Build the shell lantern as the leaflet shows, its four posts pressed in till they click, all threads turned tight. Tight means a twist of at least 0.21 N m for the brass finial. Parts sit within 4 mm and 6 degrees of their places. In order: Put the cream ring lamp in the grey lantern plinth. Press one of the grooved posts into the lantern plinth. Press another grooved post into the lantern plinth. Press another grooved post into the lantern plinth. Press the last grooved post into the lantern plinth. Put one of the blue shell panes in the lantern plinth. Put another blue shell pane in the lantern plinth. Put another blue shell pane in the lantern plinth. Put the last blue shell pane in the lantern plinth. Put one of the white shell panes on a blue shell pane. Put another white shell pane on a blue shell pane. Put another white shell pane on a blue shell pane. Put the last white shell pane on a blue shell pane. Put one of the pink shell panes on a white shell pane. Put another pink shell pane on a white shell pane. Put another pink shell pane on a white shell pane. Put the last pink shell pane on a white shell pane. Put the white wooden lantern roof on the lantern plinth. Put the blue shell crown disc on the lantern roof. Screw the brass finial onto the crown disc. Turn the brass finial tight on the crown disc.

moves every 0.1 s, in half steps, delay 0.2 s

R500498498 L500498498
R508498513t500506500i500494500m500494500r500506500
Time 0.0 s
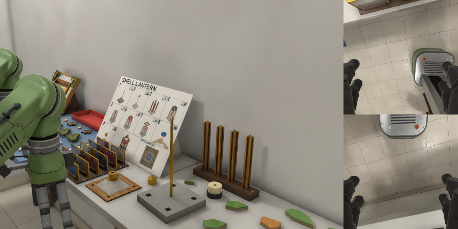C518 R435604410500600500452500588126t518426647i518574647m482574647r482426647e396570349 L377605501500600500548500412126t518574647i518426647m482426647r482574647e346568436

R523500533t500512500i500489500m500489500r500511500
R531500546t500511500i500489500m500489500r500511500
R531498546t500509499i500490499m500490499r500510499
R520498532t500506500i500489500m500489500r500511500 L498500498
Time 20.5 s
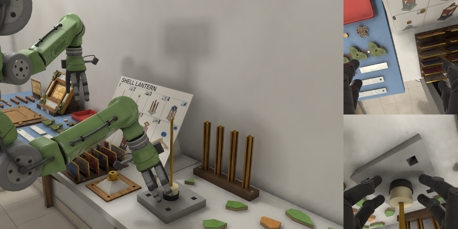C518 R489624475541591506484501599058t518463646i518537646m482536647r482464647e414576412 L406583579500600500548500412126t518574647i518426647m482426647r482574647e375546513

R481486494
hold
hold
hold
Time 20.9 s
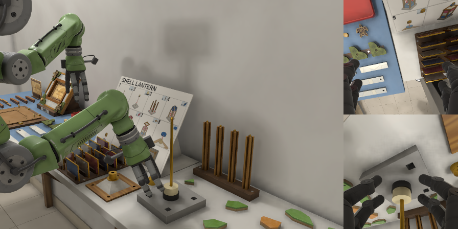C518 R485621474541591506484501599058t518463646i518537646m482537647r482463646e413576410 L406583579500600500548500412126t518574647i518426647m482426647r482574647e375546514

R498498498
R498498498
R497484508500496500500t500506500i500495500m500494500r500506500
R497460525501490504500t500511500i500489500m500489500r500511500
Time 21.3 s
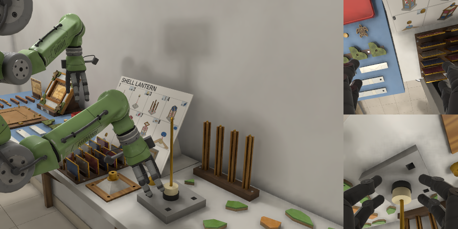C518 R485620474540591506484501599058t518463646i518537646m482537647r482464646e413576410 L406583579500600500548500412126t518574647i518426647m482426647r482574647e375546514

R497436541499486506500t500512500i500488500m500488500r500512500
R499422551499484506500t500504500i500496500m500496500r500504500
R501418554497482508500t500505499i500492498m500492498r500508498
R507422554497480508500t500502500i500498500m500497500r500502500
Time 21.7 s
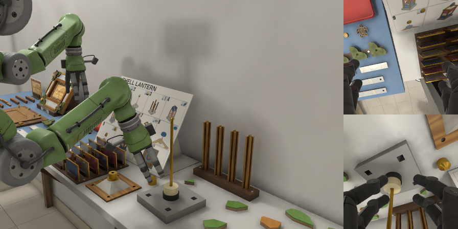C518 R484607484536593509473501596037t518474647i518527646m482526647r482474647e418573417 L406583579500600500548500412126t518574647i518426647m482426647r482574647e375546513

R517432552497480508500t500502500i500497500m500496500r500503500
R531442548497480508500t500508498i500489497m500488497r500511497
R549450548497478508500t500500501i500500501m500499500r500500501 L497498496
R567458549497476508500t500506498i500492498m500492497r500508498e568452567
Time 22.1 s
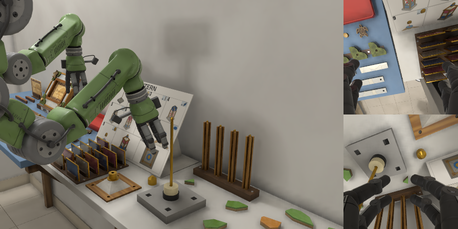C518 R489593495529595512459501591023t518480645i518519645m482517645r482482645e427567430 L406583579500600500548500412126t518574647i518426647m482426647r482574647e375546513

R580464552495476509500t500498501i500504502m500505502r500496502e576446568
R588466551495474509500e582442568
R588472551495476509500e584442565
R588474553497478508500e583438563
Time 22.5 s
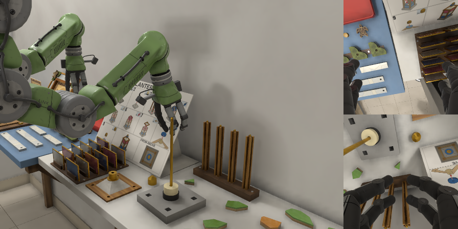C518 R504587505520597512445501584025t518479646i518520646m482519646r482480646e443556444 L406583579500600500548500412126t518574647i518426647m482426647r482574647e374546513

R584478555499482506500e579434558
R579482558500486502500
R566488554500490500500
R551494548
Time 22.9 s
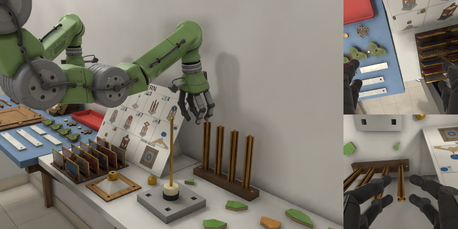C518 R521583517513598511434500575027t518479646i518522647m482521647r482479647e460541458 L406583579500600500548500412126t518574647i518426647m482426647r482574647e374546513

R531498532
R512500513
hold
R497500496502500500500
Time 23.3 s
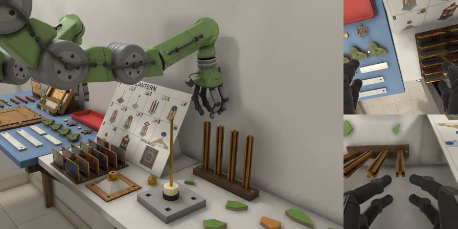C518 R529582525513598511433500574027t518479646i518522647m482521647r482479647e466533464 L406583579500600500548500412126t518574647i518426647m482426647r482574647e374546513

hold
hold
R500522498
R500542498500500498500
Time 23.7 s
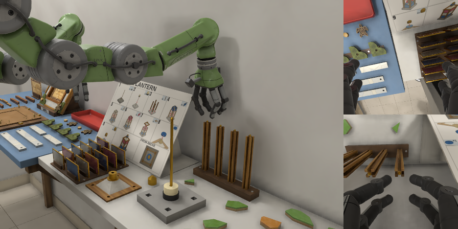C518 R529582525513598512433500574027t518479646i518522647m482521647r482479647e466533464 L406583579500600500548500412126t518574647i518426647m482426647r482574647e374546513

R499550496
R499540496
R497524496
R497508496
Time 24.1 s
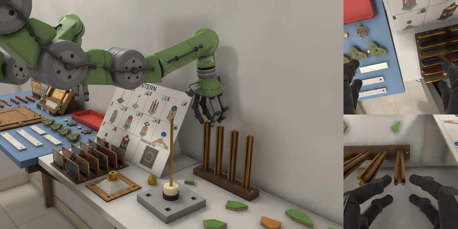C518 R529591525513598512432500574027t518479646i518522647m482521647r482479647e466537463 L406583579500600500548500412126t518574647i518426647m482426647r482574647e374546513

hold
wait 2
Rt500503500i500497500m500497500r500503500
Rt500508500i500492500m500491500r500509500
Rt500510500i500490500m500495500r500505500
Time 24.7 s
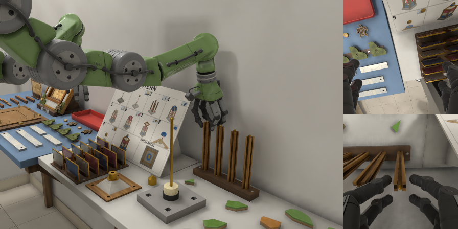C518 R529592525514598512433500574024t518480646i518521647m482520647r482480647e466538463 L406583579500600500548500412126t518574647i518426647m482426647r482574647e374546513

Rt500505500i500495500m500494500r500506500
Rt500501499i500498499m500498499r500502499
Rt500512494i500481491m500481492r500519492
Rt500524487i500466480m500468481r500532481
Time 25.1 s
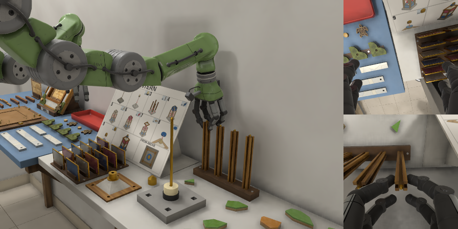C518 R529592525514598512433500574015t518485647i518516647m482514647r482486647e466538463 L406583579500600500548500412126t518574647i518426647m482426647r482574647e374546513

Rt500531482i500457471m500462473r500538473
R497496496t500530482m500467476r500533476
R497484496t500530482i500458471
R497472496
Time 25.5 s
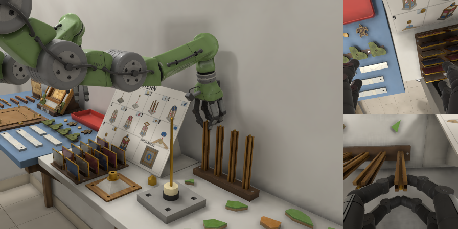C518 R529592525514598512433500574010t518488645i518514646m482505642r482495642e466538463 L406583579500600500548500412126t518574647i518426647m482426647r482574647e374546513

R497470496
R497474496
R492482489
R483486480500502500500
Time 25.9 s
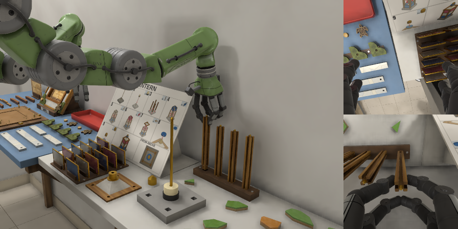C518 R529587525514598512433500574010t518488645i518514646m482505642r482495642e466536463 L406583579500600500548500412126t518574647i518426647m482426647r482574647e374546513

R467492464
R453494450500504500500
R439496434500504502500
R429496423500504502500
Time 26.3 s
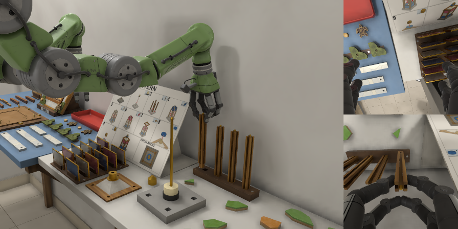C518 R523585518514598512434500575010t518488645i518514646m482505642r482495642e460542458 L406583579500600500548500412126t518574647i518426647m482426647r482574647e374546513

R426496419498506502500
R429496425498506502500
R443498439498504502500
R457502453
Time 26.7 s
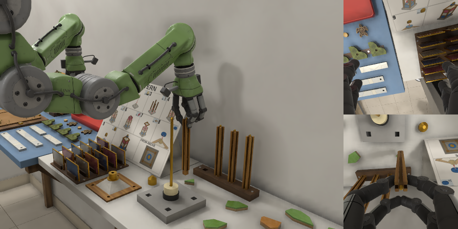C518 R507584501514598512437500578010t518488645i518514646m482505642r482495642e448552445 L406583579500600500548500412126t518574647i518426647m482426647r482574647e374546513

R476510471498502502500
R488516485
R495512495
R497504496498500500500
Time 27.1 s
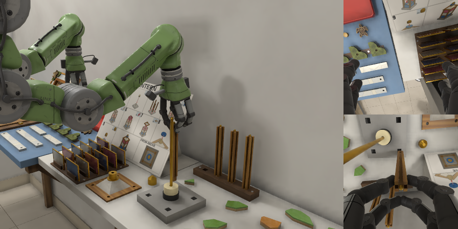C518 R502586496514598512438499578010t518488645i518514646m482505642r482495642e443555440 L406583579500600500548500412126t518574647i518426647m482426647r482574647e374546513

hold
hold
R503502495
R507506495500502500500
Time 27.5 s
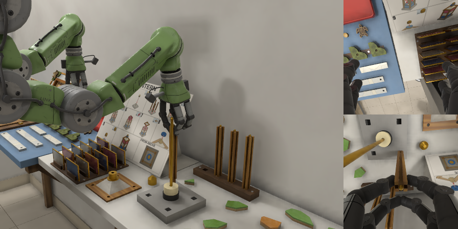C518 R502586496514598511438500578010t518488645i518514646m482505642r482495642e442555440 L406583579500600500548500412126t518574647i518426647m482426647r482574647e374546513

R505506495
R502504498
R498506498502500498500
R498508498
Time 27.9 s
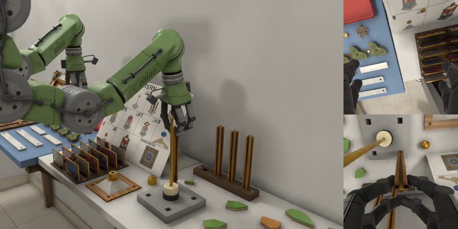C518 R503588496514598511439500579010t518488645i518514646m482505642r482495642e443556440 L406583579500600500548500412126t518574647i518426647m482426647r482574647e374546513

R497510496
R500508498
R500506498
hold
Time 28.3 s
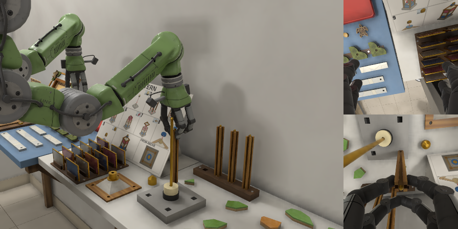C518 R503590496514598511439500579010t518488645i518514646m482505642r482495642e442557439 L406583579500600500548500412126t518574647i518426647m482426647r482574647e374546513

hold
hold
R497506496
R497512496
R498516498
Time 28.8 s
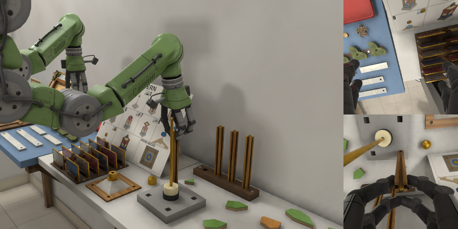C518 R503590496515598511439500579010t518488645i518514646m482505642r482495642e442558439 L406583579500600500548500412126t518574647i518426647m482426647r482574647e374546513

R500518498
R499522496
R497526496
R499526496
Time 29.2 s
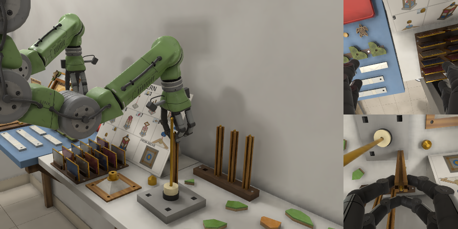C518 R503593496515598512438500579010t518488645i518514645m482505642r482495642e442559439 L405583579500600500548500412126t518574647i518426647m482426647r482574647e374546513

R499528496
R499528496
hold
hold
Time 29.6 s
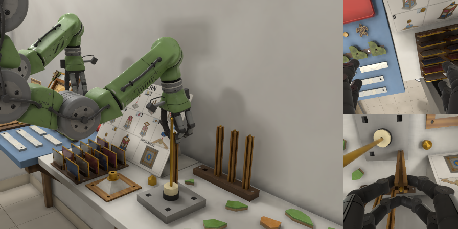C518 R503593496515598512439500579009t518488645i518513645m482505642r482495642e442559439 L405583578500600500548500412126t518574647i518426647m482426647r482574647e374546513

R499518496
R499508496e495496497 Le500502500
R499500496
R499492496
hold
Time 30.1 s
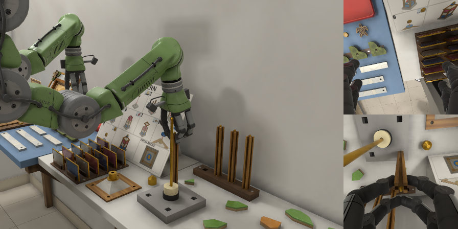C518 R503593496514598511439500579010t518488645i518513645m482505642r482495642e442558439 L406583579500600500548500412126t518574647i518426647m482426647r482574647e375547513

hold
hold
Rt500516493i500476489m500482490r500518490
Rt500501500i500499500m500499500r500501500
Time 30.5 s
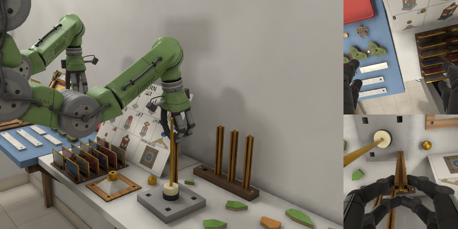C518 R503593496514598511438500579010t518488645i518514645m482505642r482495642e442558439 L406583579500600500548500412126t518574647i518426647m482426647r482574647e374547513

R500494498t500499500i500501500m500501500r500499500
Rt500499499
Rt500499499i500500499m500501499r500499499
Rt500498499i500501499m500502499r500498499
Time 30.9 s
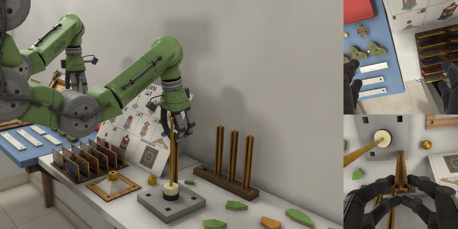C518 R503592496515598511439500579016t519485646i518517646m482507643r482493643e442558439 L406583579500600500548500412126t518574647i518426647m482426647r482574647e374547513

Rt500493501i500506500m500510502r500491502
Ri500507500m500512503r500489503
Rt500496501i500505501m500511503r500489503
Ri500501501r500493502
R499488496t500499500m500504501r500496501
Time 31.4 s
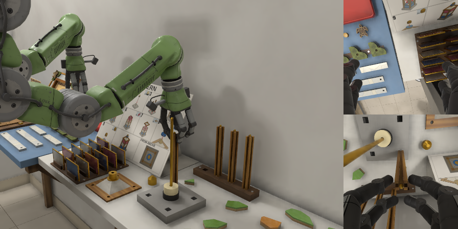C518 R503592496515598511439500579028t519479646i518523646m482518645r482483645e442558439 L406583579500600500548500412126t518574647i518426647m482426647r482574647e374547513

R499468496
R500458498
R500462498r500499500
R508474499
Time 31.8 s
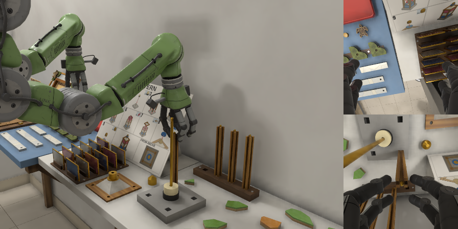C518 R503588496515598511438500579028t519478646i518522647m482521646r482479646e442555439 L406583579500600500548500412126t518574647i518426647m482426647r482574647e374547513

R520484501
R539492505500498500500
R558496510500496500500
R577496514500496500500
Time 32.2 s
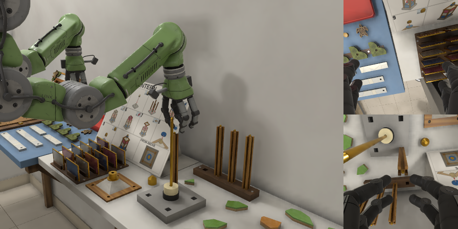C518 R508583496514598511438500579028t519478646i518522647m482522646r482478646e446552442 L406583579500600500548500412126t518574647i518426647m482426647r482574647e374547513

R593496514500496500500
R599496515500494500500
R601494517
R595494513502496498500
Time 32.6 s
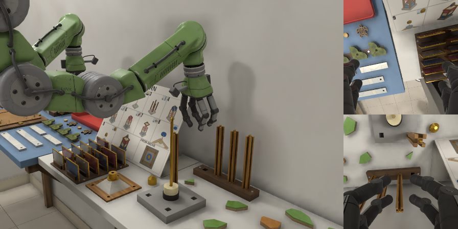C518 R524583499513599511436500577028t519478646i518522647m482522646r482478646e460545448 L406583579500600500548500412126t518574647i518426647m482426647r482574647e374547513

R582494511504496497500
R564500509502496498500
R545506506
R527514502
